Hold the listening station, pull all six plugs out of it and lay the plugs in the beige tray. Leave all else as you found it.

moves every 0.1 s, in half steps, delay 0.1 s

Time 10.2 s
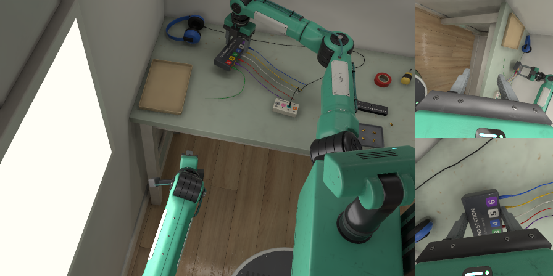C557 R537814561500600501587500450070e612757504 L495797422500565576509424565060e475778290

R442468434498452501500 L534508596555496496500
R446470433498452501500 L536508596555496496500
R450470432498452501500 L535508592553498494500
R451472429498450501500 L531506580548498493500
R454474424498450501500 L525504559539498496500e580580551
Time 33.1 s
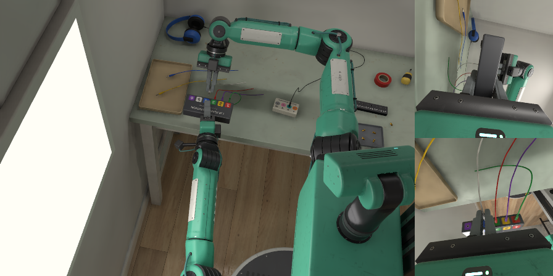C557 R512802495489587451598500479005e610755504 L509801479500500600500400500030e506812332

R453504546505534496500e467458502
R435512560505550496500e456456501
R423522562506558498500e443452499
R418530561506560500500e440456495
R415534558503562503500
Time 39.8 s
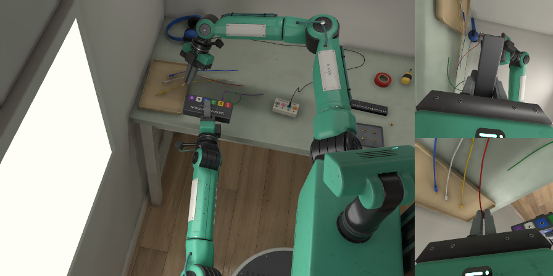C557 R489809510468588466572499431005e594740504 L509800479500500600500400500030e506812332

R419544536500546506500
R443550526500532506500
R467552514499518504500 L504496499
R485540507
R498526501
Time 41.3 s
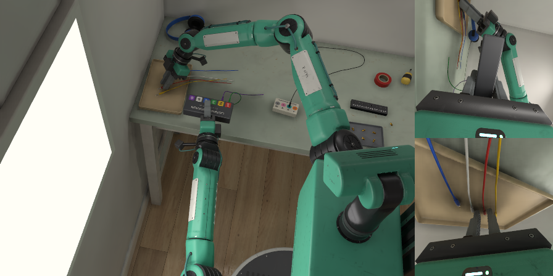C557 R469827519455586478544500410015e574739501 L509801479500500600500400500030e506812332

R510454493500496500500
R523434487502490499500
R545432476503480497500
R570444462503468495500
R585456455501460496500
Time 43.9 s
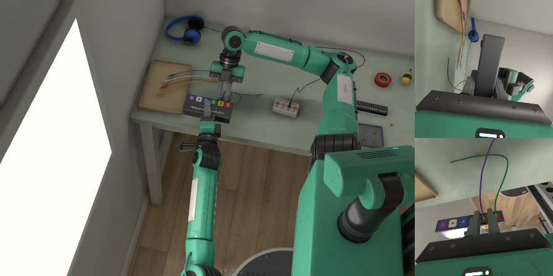C557 R522802484489586451598500478015e618776500 L509800479500500600500400500030e506812332

hold
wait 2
R504496505
R505494511503500501500
R507494523
R508494531
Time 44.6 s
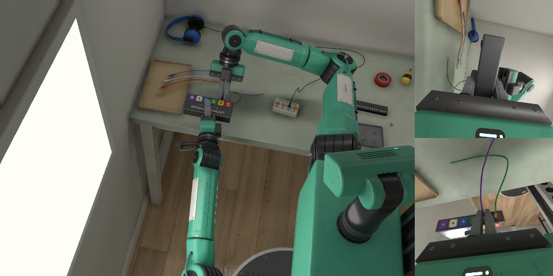C557 R522802485489586451598500478005e619776500 L509800480500500600500400500030e507812332

R508496531
R507496523
R506498513
hold
hold
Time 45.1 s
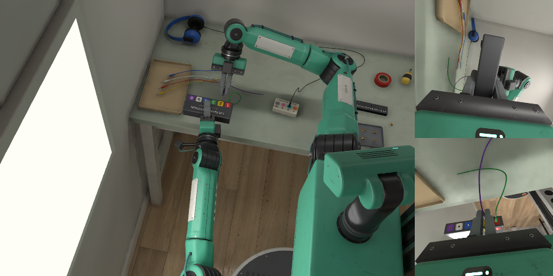C557 R524801493489587452598501478005e619777500 L509801479500500600500400500030e506812332

hold
R489496504500506500500
R470498511502512499500
R443502520504522499500
R420506525504534499500
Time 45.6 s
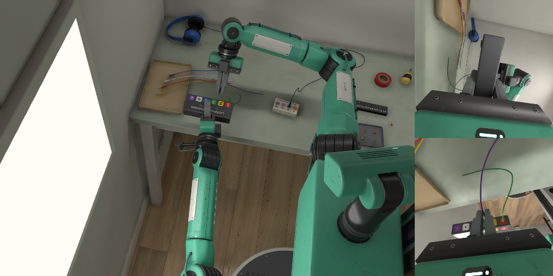C557 R519802495486587453596500472005e617773501 L509800479500500600500400500030e506812332

R407512524504538499500
R403520519504540501500e426362506
R402526516503542501500e417396496
R404532513501540502500e412430492
R404532513501540504500e407450489
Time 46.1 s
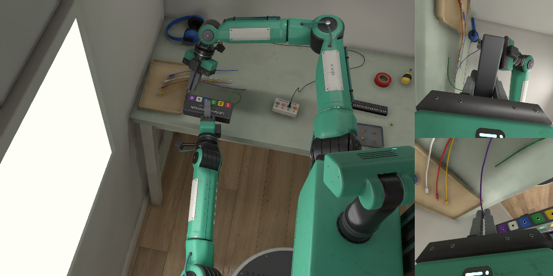C557 R493808501473588462580499440005e600741504 L509800479500500600500400500030e506812332

R405534511499540504500
R415536509497534505500 L503498497
R429542507499528504500
R452546507499520504500
R474546504501512502500
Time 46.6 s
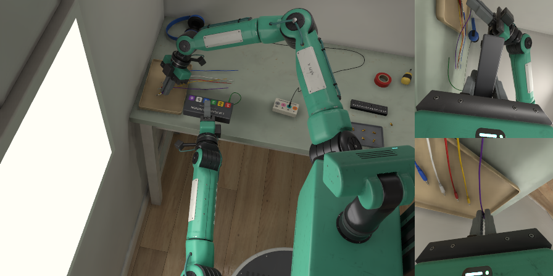C557 R469819504460587471558500419005e577733501 L509801479500500600500400500030e506812332

R490536501
R497522497
R501508497
R503500497
L501496497
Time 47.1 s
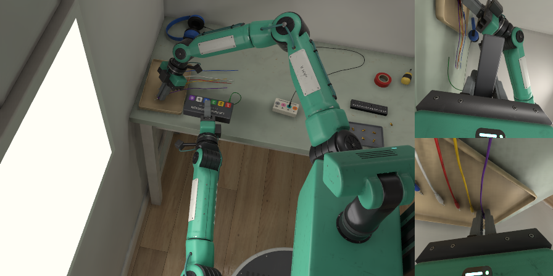C557 R466827504459587472555500417005e571736500 L509801479500500600500400500030e506812332

hold
R501496497500500500510 L501496497
hold
hold
hold
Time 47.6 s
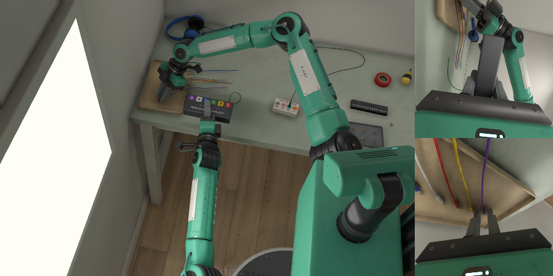C557 R467827504459587472555500417015e571736500 L509801479500500600500400500030e506812332

R501494497
R501480497
R504462499
R515438500500496500500
R529422499499490496500
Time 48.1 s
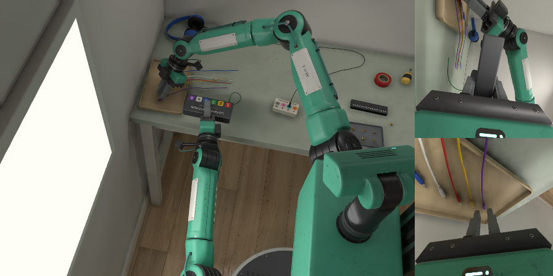C557 R467822504459587472556500417015e572734500 L509801479500500600500400500030e506812332

R552418499498482494500
R572426497497474490500
R590444487496468489500
R601460475496464487500
R607470467494462487500
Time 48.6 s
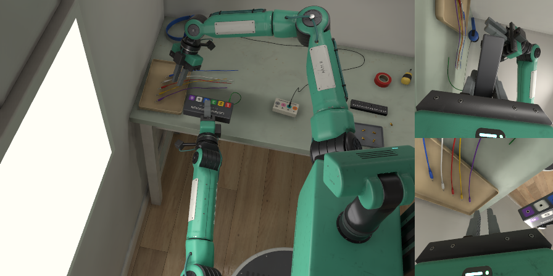C557 R485803503472589463572494431015e587731502 L509801479500500600500400500030e506812332

R608472464492460488500
R610472464492460488500
R610472464490460488500
R608474464488460489500
R604478464488462489500
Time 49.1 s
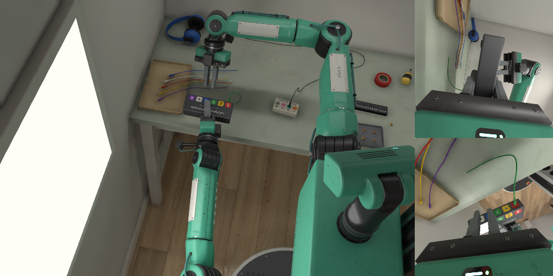C557 R514796495497587451591482462015e606746504 L509800479500500600500400500030e506812332

R574492456491472490500
R542512452494484494500
R521522460
R513526473
R508524485
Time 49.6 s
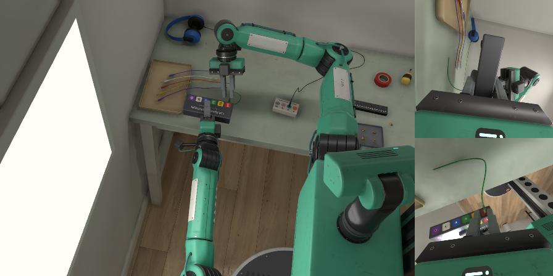C557 R527798485510584447595476479015e613768503 L509800479500500600500400500030e506812332

R507520489
R505510494
hold
hold
R503498497500500500485
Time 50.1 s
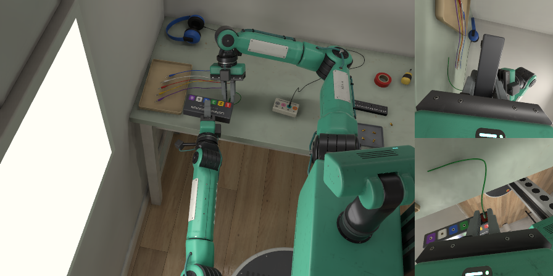C557 R528801483510584447595476479015e614772502 L509800479500500600500400500030e506812332

hold
hold
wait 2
R504498505
R506498513
R509498522500500500500
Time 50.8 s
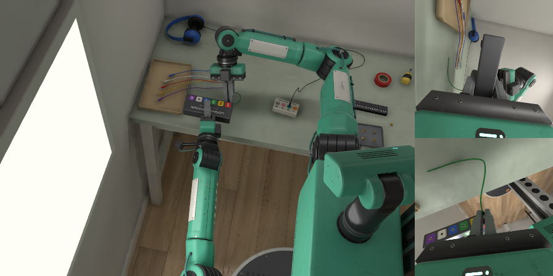C557 R528801483510584446595476479006e614772502 L509800479500500600500400500030e507812332

R511498530
R511498528
R506498521
R506498513
hold
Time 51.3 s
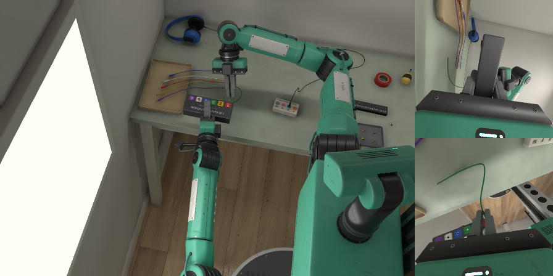C557 R530801491510584446595476479006e615773502 L509801479500500600500400500030e506812332

hold
hold
R485500500501504502500
R464504507504508505500e483444512
R438508515506514506500e471384515
